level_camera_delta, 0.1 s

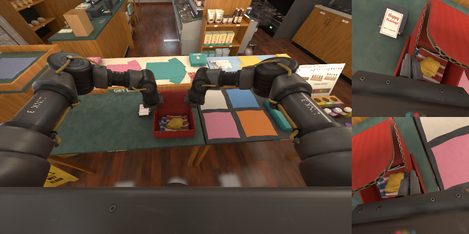R 110 577 517, 3 89 46, 100 0 -8, 2. L -138 577 499, -9 89 45, 98 0 21, 2. Base. Head 0 54. Camera 1628, 0 81 58, 100 0 0

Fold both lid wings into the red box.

R499501498502499500498 L501501498502501500498 B500500500 E500500
